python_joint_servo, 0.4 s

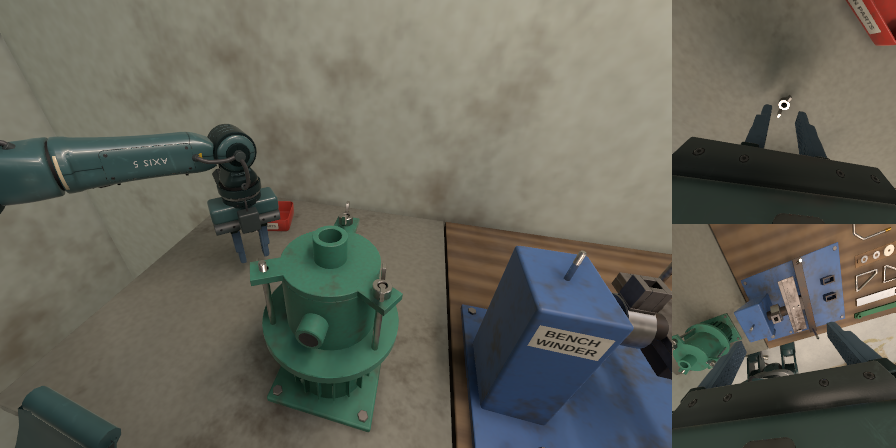R joints 152 29 -123 76 -41 107 -142, 423 -201 382, 0 0 -100, 0 -100 0, 110. L joints 106 63 -108 99 -84 84 -97, 463 339 52, 1 0 -100, 74 -68 1, 33. Torso joints 292. Base. Head 21 34. Camera 112 32 419, 77 30 -57, 36 -93 0
right.servo_j([2.648, 0.508, -2.144, 1.320, -0.719, 1.865, -2.476])
right.gripper.move(0.110)
left.servo_j([1.850, 1.092, -1.892, 1.734, -1.461, 1.471, -1.696])
left.gripper.move(0.033)
torso.move(0.292)
base.move(0.000, 0.000, 0.000)
head.move(0.369, 0.601)

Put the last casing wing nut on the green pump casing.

left.servo_j([1.780, 1.083, -1.911, 1.728, -1.503, 1.396, -1.612])
